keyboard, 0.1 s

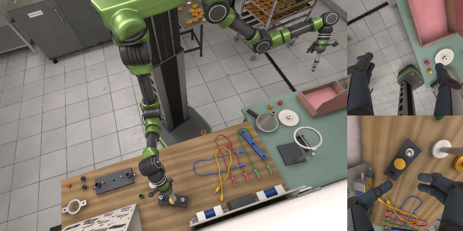R -132 1062 165, 7 99 -8, -60 10 79, 47, tips 0 -32 130, 12 31 131, -12 31 131. L 745 979 898, 5 100 -1, -18 0 -98, 126, tips 0 75 145, 12 -74 147, -12 -74 147. Base. Camera 2047, -9 87 49, 99 10 0

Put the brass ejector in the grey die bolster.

R> d1 f16 s5
